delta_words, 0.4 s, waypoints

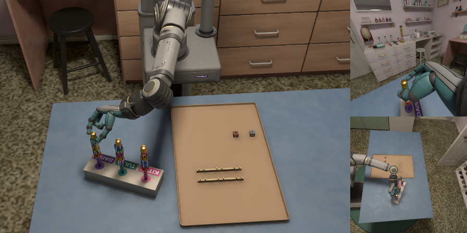R -219 837 752, -51 67 -54, -69 6 72, 18, tips 13 18 105, 13 61 105, 6 36 62. Base. Camera 1852, 0 71 70, 100 0 0

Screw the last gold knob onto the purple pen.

R right 4 up 41 away 11 open 1t500500500i500500500m500501500
